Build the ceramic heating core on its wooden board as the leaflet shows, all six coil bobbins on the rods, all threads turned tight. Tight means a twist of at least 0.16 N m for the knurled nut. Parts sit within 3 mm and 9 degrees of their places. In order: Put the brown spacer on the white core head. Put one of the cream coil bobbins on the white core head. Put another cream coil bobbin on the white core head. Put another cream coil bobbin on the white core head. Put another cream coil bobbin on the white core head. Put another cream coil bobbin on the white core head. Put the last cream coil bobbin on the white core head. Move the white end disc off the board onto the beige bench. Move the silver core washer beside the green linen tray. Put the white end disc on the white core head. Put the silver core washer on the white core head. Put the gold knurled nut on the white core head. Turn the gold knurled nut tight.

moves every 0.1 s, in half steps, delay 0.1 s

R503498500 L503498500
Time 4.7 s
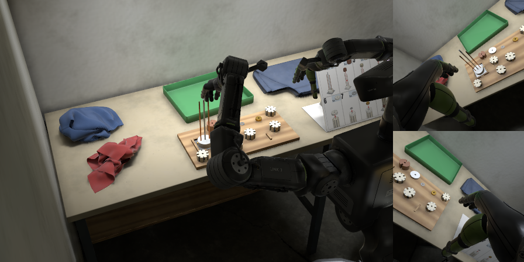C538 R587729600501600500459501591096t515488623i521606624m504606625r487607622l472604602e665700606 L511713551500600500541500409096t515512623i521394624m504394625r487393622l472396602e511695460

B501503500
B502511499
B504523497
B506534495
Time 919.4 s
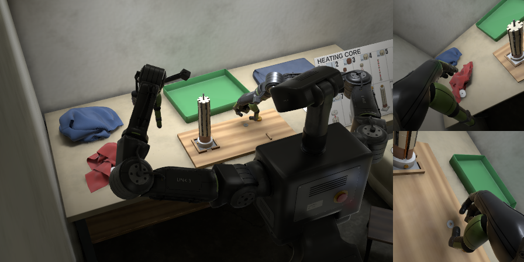C538 R538781627500600500417500555017t517525607i517570608m506543574r490540566l479539560e632726596 L456713543500600500537500407096t515512623i521394624m504394625r487393622l472396602e451694452

hold
hold
R501516498
R501532498
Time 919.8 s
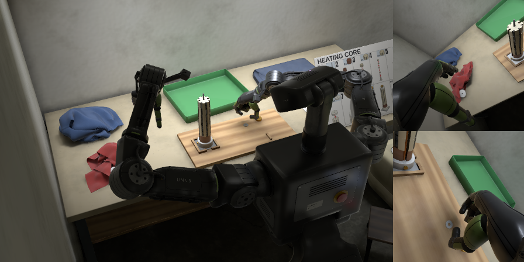C538 R538782627500600500417500555018t517524606i517570608m506543574r490540566l479539560e632726596 L456713543500600500537500407096t515512623i521394624m504394625r487393622l472396602e451694452

R501540498
R502538501e497512500
R502528501
R503518500
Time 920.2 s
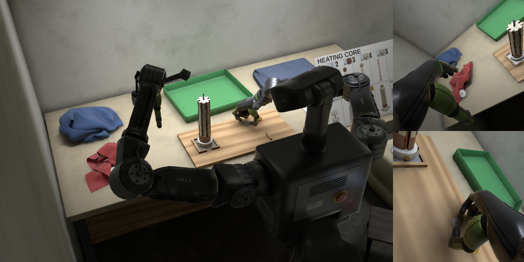C538 R537790627500600500417500555018t517524606i517570608m506543574r490540566l479539560e631729596 L456713544500600500537500407096t515512623i521394624m504394625r487393622l472396602e451694452

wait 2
R503498500
hold
Rt501505500i501494499
hold
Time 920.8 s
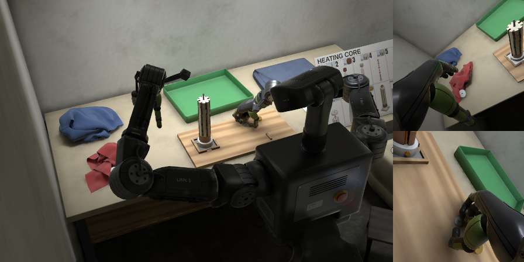C538 R538791627500600500417500555018t517524606i517570608m506543574r490540566l479539560e631730596 L456713544500600500537500407096t515512623i521394624m504394625r487393622l472396602e451694452

Ri501495500
Rt500502500i500495500
Rt500501500i500495500
Rt500501500i500495500
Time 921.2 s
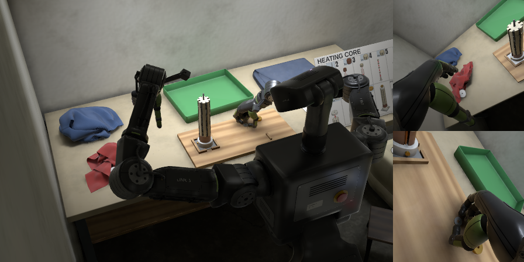C538 R538791627500600500417500555010t518529606i518563608m506543574r490540566l479539560e631730596 L456713544500600500537500407096t515512623i521394624m504394625r487393622l472396602e451694452

Rt500503500i501495500
Rt500504500i501495500
Rt500504500i501495500
Rt500504500i500495500
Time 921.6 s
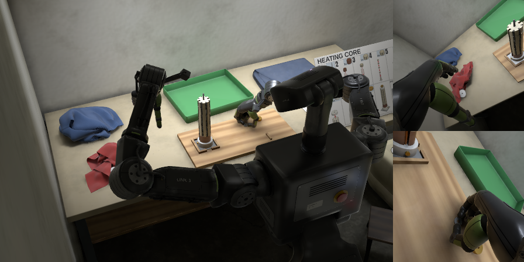C538 R538791627500600500417500555004t518532606i519557608m506543574r490540566l479539560e631730596 L456713544500600500537500407096t515512623i521394624m504394625r487393622l472396602e451694452

Rt500503500i500495500
Rt500503500i500496500
Rt500503500
Rt500501499i500498499
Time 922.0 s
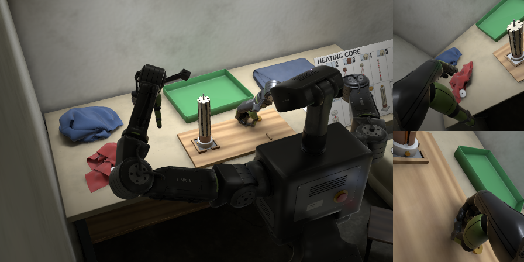C538 R538791627500600500417500555000t518536607i519552608m506543574r490540566l479539560e631730596 L456713544500600500537500407096t515512623i521394624m504394625r487393622l472396602e451694452

Rt500503498i501496497m500500497r500500497l500500498
Rt500503498i501495497l501500497
Rm500500497r500500497
Rt500501500i500499500m500500497r500500497l501501497
Rm500500497
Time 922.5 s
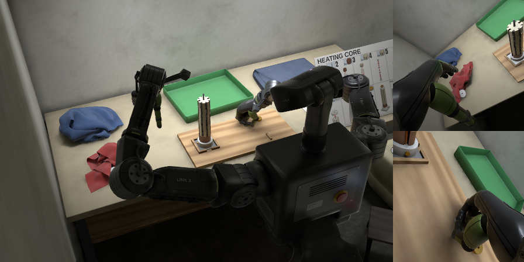C538 R538791627500600500417500555000t518538605i520549607m506543570r490540562l479539556e631730596 L456713544500600500537500407096t515512623i521394624m504394625r487393622l472396602e451694452

R501496498
R501484498t500498500i499504500m500500501r500500501l500500501
R501472498t500493499i498513501m500500502r500500502l500499502
R503464500t499489500i497519501m500499504r500500504l500498503
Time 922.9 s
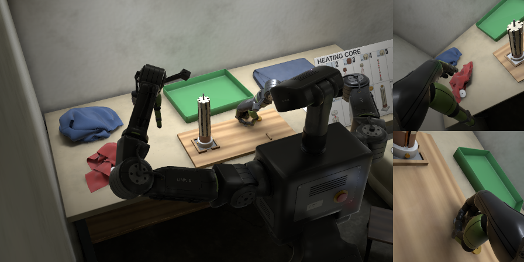C538 R537789627500600500417500555000t518537606i519552607m506543569r490540562l479540556e631730596 L456713544500600500537500407096t515512623i521394624m504394625r487393622l472396602e451694452

R504462498t500489502i498516501r500501503
R504464498t500491503i499509500m500500502r500500502l500500502
R501468498t500496501m500501502r500500502
R501480498
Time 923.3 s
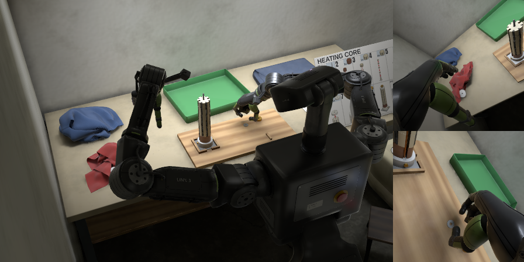C538 R538781627500600500417500555017t517524607i517570608m506543573r490540565l479539559e632726596 L456713544500600500537500407096t515512623i521394624m504394625r487393622l472396602e451694452

Rl500500501
hold
hold
R503516500
R504532498
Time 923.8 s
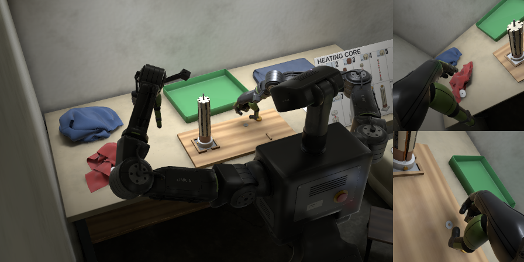C538 R538780627500600500417500555018t517524607i517570608m506543574r490540566l478539560e632726596 L456713544500600500537500407096t515512623i521394624m504394625r487393622l472396602e451694452

R504540498
R503538500e497512500
R503530500
R503518500
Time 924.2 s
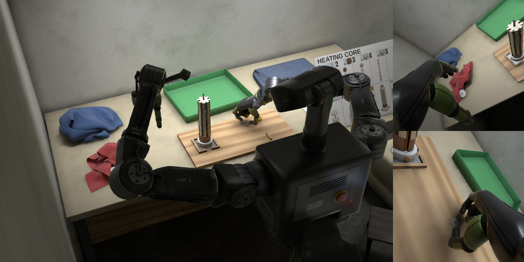C538 R538788627500600500417500555018t517524607i517570608m506543574r490540566l478539560e632729596 L456713544500600500537500407096t515512623i521394624m504394625r487393622l472396602e451694452

R503508500
R501500498
hold
hold
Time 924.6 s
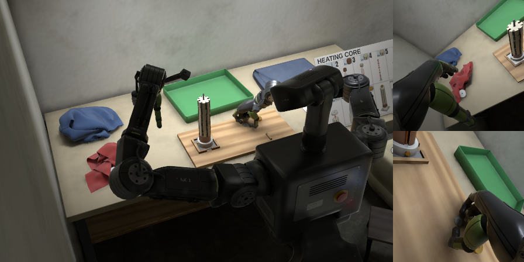C538 R538791627500600500417500555018t517524607i517570608m506543574r490540566l478539560e631730596 L456713543500600500537500407096t515512623i521394624m504394625r487393622l472396602e451694452

Rt500505500i500495500
hold
Ri501495500
Ri501495500
Ri501495500
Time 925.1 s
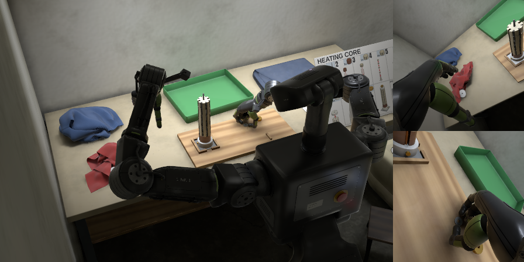C538 R538791627500600500417500555011t517529607i518565608m506543574r490540566l478539560e631730596 L456713544500600500537500407096t515512623i521394624m504394625r487393622l472396602e451694452

Rt500502500i500495500
Rt500503500i500495500
Rt500504500i500495500
Rt501504500i501495500
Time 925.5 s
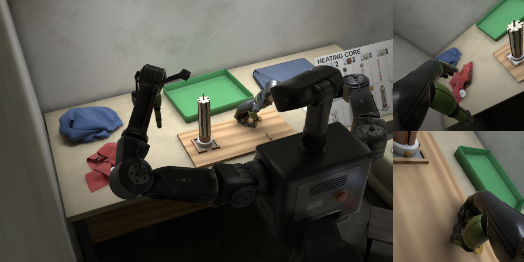C538 R538791627500600500417500555005t517531607i518559608m506543574r490540566l478539560e631730596 L456713544500600500537500407096t515512623i521394624m504394625r487393622l472396602e451694452

Rt501504500i501494500
Ri501494499
Rt500503499
Rt500503499
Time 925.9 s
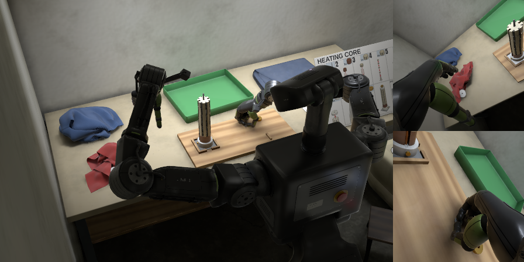C538 R538791627500600500417500555000t518535607i519552608m506543574r490540566l478539560e631730596 L456713544500600500537500407096t515512623i521394624m504394625r487393622l472396602e451694452

Rt500503500i500499500
Rt500503500
Rt500504500
Rt500505500
Rt500502499i500498499r500500499
Rt500502498i500497498m500500498r500500497l501501498
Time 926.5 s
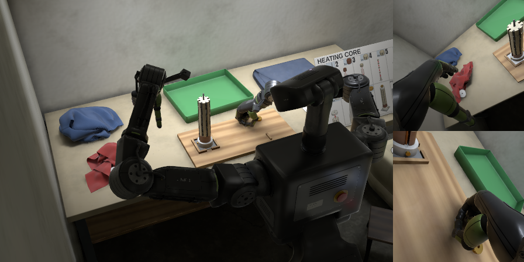C538 R538791627500600500417500555000t518540607i519552608m506543574r490540566l478539560e631730596 L456713544500600500537500407096t515512623i521394624m504394625r487393622l472396602e451694452

R503496500r500500498l501500498
R503484500t500498499i500502499
R503472500t500490500i499512500m500500501r500500501l500500501
R504464498t499486501i498516500m500500502r500500502
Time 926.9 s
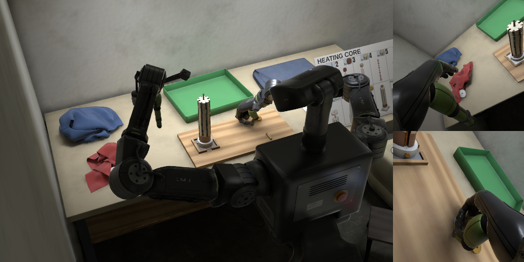C538 R538788627500600500417500555000t518537606i519554607m506543572r490540564l479539558e632729596 L456713544500600500537500407096t515512623i521394624m504394625r487393622l472396602e451694452

R502462497t500488500i498516501
R501464498t500492501i499509500l500500501
R501468498t500496500
R501480498
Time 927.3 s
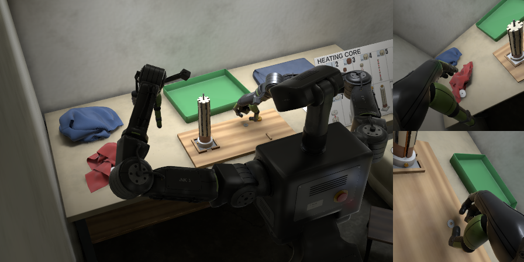C538 R538781627500600500417500555017t517525607i517570608m506543574r490540566l479539559e632726596 L456713544500600500537500407096t515512623i521394624m504394625r487393622l472396602e451694452

hold
R503498500
hold
R503500500
R503514500
R503530500
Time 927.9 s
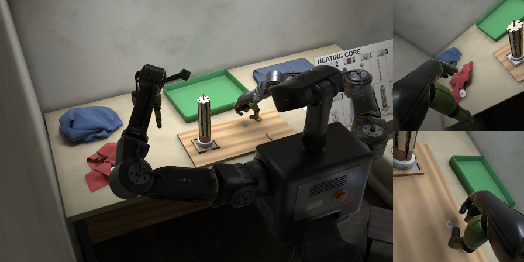C538 R538781627500600500417500555018t517524607i517570608m506543574r490540566l479539560e632726596 L456713544500600500537500407096t515512623i521394624m504394625r487393622l472396602e451694452

R504540498
R501538498
R501528498e497508500
R503518500
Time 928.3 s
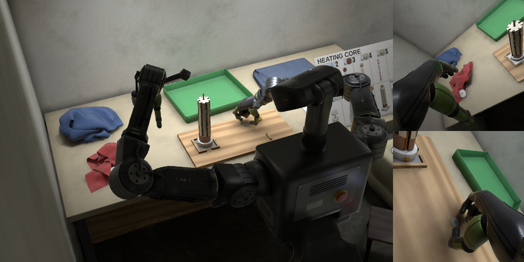C538 R538788627500600500417500555018t517524607i517570608m506543574r490540566l479539560e632730596 L456713544500600500537500407096t515512623i521394624m504394625r487393622l472396602e451694452

R503508500
hold
hold
hold
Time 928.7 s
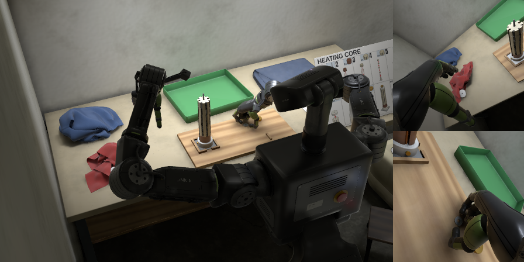C538 R538791627500600500417500555018t517524607i517570608m506543574r490540566l479539560e632730596 L456713544500600500537500407096t515512623i521394624m504394625r487393622l472396602e451694452

Rt500505500i500495500
hold
Ri500495500
Ri501495500
Rt500501500i500495500
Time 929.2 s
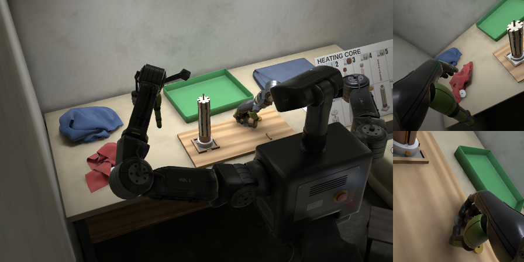C538 R538791627500600500417500555010t517529607i518564608m506543574r490540566l479539560e632730596 L456713544500600500537500407096t515512623i521394624m504394625r487393622l472396602e451694452

Rt500497500i501495500
Ri501495500
Ri501495500
Ri500495500
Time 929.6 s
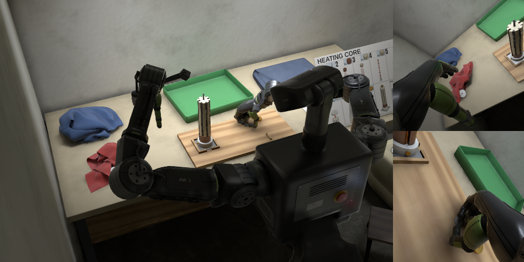C538 R538791627500600500417500555010t517526607i519558608m506543574r490540566l479539560e632730596 L456713544500600500537500407096t515512623i521394624m504394625r487393622l472396602e451694452

Ri500495500
Ri500495500
Rt500502499i500499499
Rt501505499i501497498m500500498r500500498l500500498
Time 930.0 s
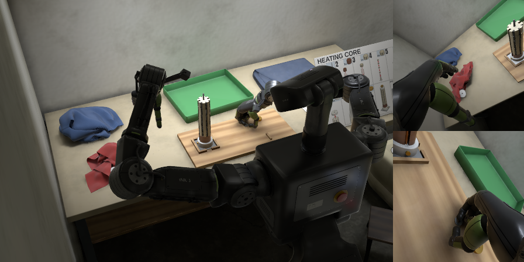C538 R538791627500600500417500555007t517526606i519553608m507543574r490540566l479539560e632730596 L456713544500600500537500407096t515512623i521394624m504394625r487393622l472396602e451694452

Rt500505500i500498500m500500501r499500500l501500500
Rt500505500m500500501
Rt500505501r500500501l500500501
Rt500505500
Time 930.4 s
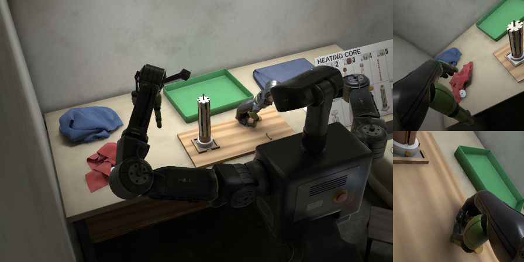C538 R538791627500600500417500555000t517533606i519551608m507543574r490540566l479539559e632730596 L456713544500600500537500407096t515512623i521394624m504394625r487393622l472396602e451694452

Rt500505500
Rt500505500
Rt500504500
Rt500505500
